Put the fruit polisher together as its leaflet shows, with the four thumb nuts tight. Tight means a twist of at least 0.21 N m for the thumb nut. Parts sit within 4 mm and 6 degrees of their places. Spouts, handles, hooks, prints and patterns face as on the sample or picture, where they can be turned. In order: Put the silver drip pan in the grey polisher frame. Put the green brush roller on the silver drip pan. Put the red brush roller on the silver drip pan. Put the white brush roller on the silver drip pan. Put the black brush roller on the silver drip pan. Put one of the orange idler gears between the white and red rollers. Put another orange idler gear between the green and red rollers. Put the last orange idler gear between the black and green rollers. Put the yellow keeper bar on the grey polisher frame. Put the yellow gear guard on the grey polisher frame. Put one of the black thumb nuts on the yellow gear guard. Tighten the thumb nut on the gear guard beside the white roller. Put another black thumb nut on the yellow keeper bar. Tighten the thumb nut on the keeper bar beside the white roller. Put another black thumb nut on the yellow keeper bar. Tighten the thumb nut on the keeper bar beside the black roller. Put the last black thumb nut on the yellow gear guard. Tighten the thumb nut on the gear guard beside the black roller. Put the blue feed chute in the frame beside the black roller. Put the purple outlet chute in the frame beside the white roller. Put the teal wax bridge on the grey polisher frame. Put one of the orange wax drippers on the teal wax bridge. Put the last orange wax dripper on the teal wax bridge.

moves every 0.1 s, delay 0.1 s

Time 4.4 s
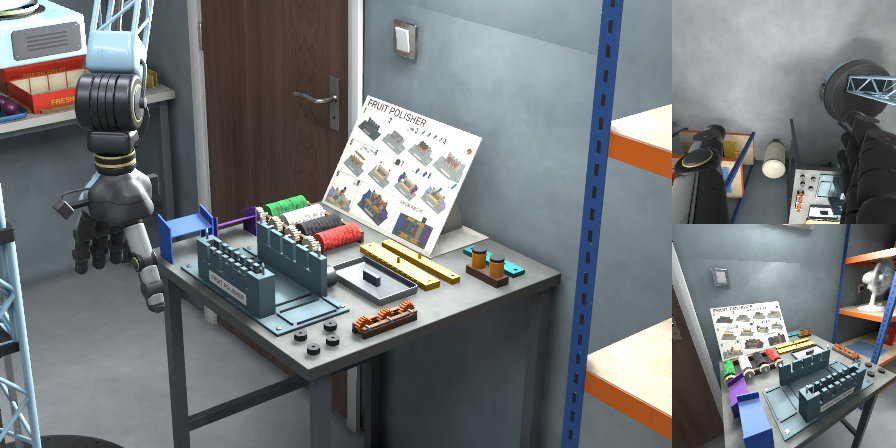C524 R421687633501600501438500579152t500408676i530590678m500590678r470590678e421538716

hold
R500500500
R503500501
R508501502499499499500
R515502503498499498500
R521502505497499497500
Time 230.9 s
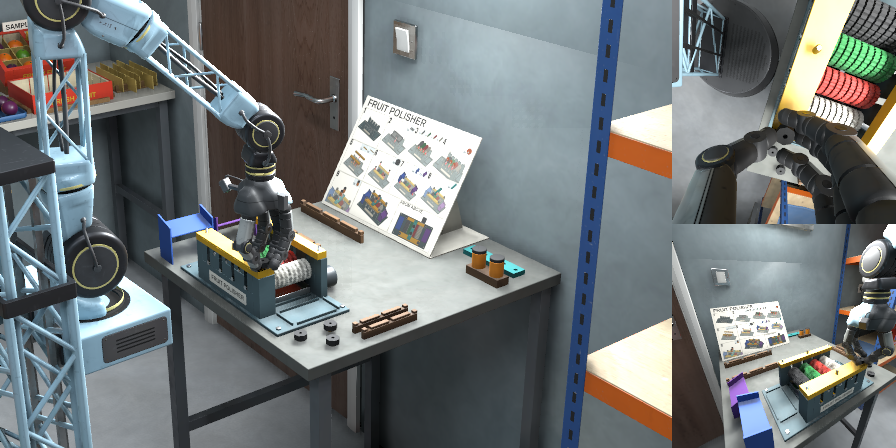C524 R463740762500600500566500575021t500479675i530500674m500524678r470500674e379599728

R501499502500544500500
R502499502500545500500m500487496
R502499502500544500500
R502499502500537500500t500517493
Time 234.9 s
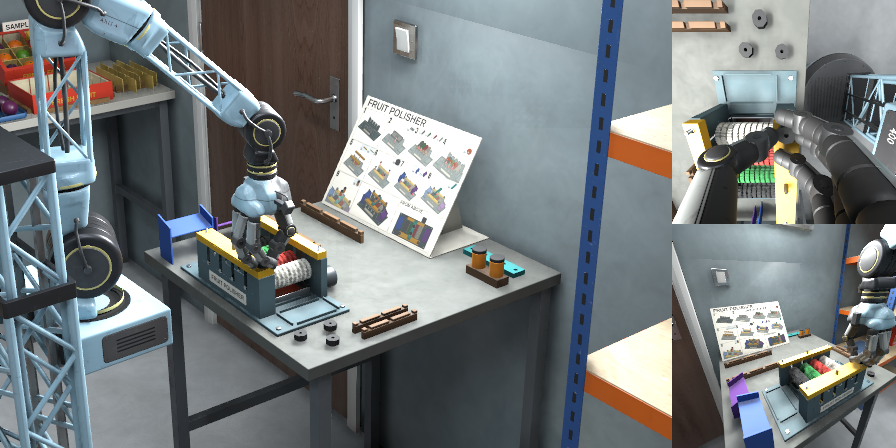C524 R463740764500600501419500441021t500481675i530497673m500525678r470497673e379599731

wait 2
Rt500509497m500489497
Rt500502500m500498500
Rt500499500i500501500m500501500r500501500
hold
Rt500499499i500502500m500501499r500502500
Ri500502500r500502500
Rt500496500i500505501m500504500r500505501
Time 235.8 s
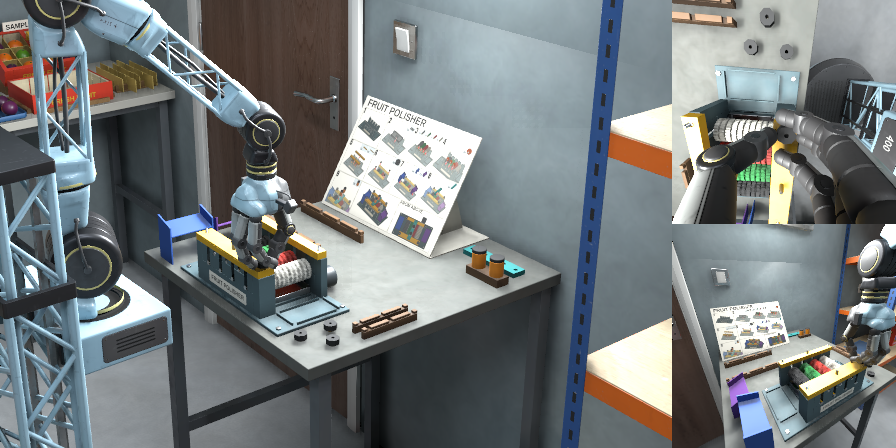C524 R463740764500600501422500438025t500479675i530498673m500527678r470498673e379599731

Rt500491500i500514503m500507500r500514503
Rt500487500i500518503m500508500r500518503
Rt500492501i500518503m500505500r500518503
Rt500497501i500517502m500501500r500517502
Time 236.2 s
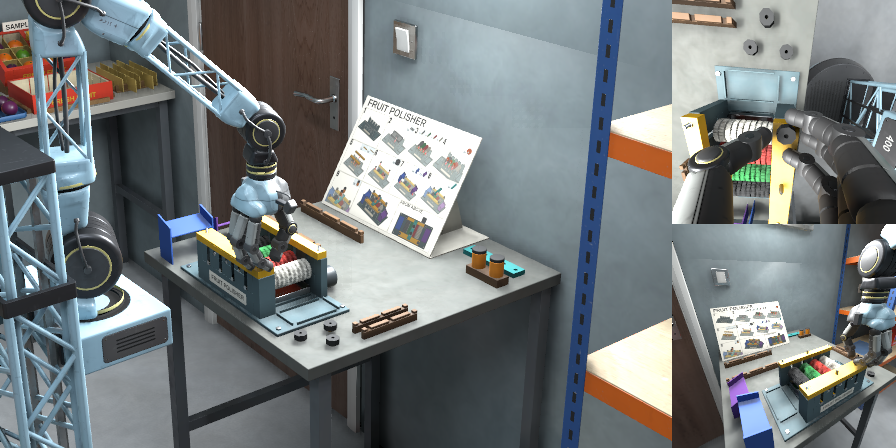C524 R463740764500600501422500438041t500470675i530512676m500534678r470512676e379599731

Rt500501501m500498500
R500497500t500503500m500497500r500507501
R500490500500499500500m500497500
R501484499500496500500m500497500
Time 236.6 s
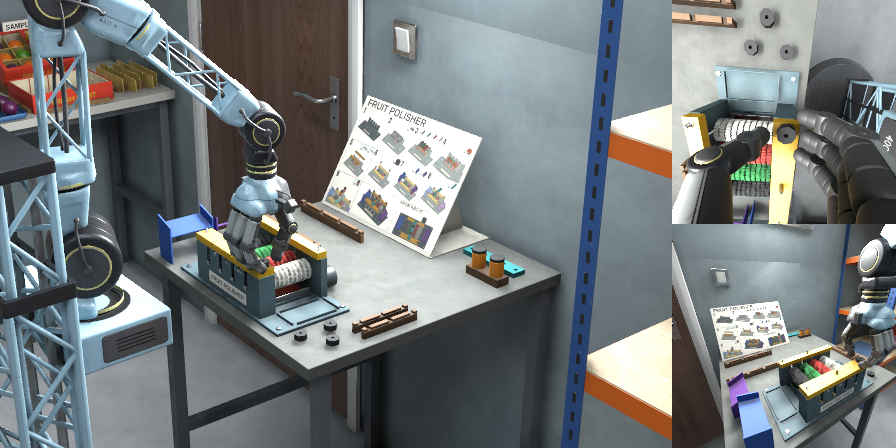C524 R463739764500600501422500438040t500469676i530526678m500532678r470526678e379599731

R502481497500491500500i500501500m500497500r500501500
R506485492500486500500m500497500
R511495486500482500500m500497500
R517508478500479500500
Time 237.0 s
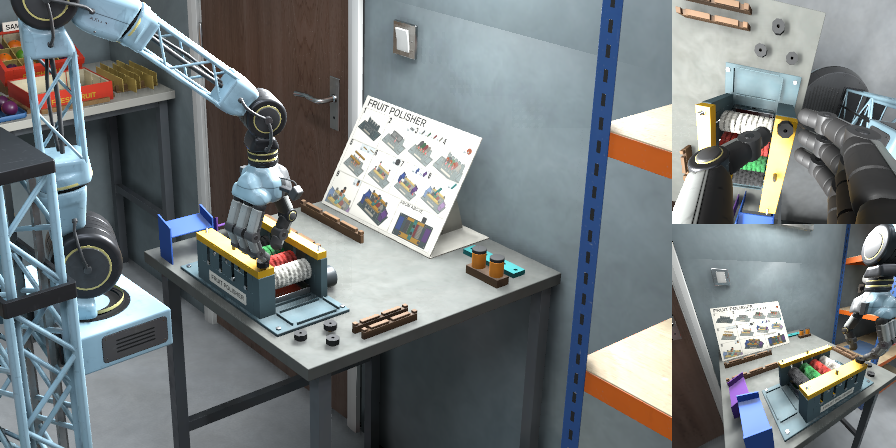C524 R465732762500600501432501427035t500470676i530527678m500529678r470527678e374599729

R524519470500475500500
R528524463499472500500m500499500
R529525462499471499500
R527525465499473499500
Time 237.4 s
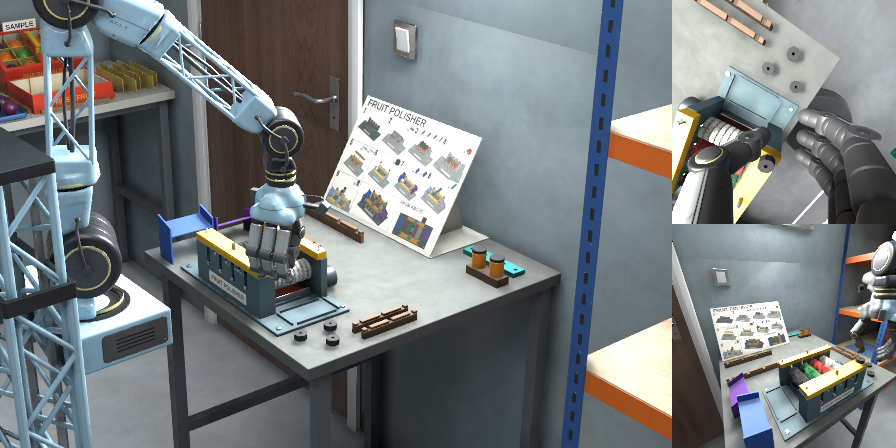C524 R475740749499600500462500408034t500470676i530527678m500527678r470527678e385599731

R519525474500480499500
R512527484500488499500
R506532493499495499500
R502536497
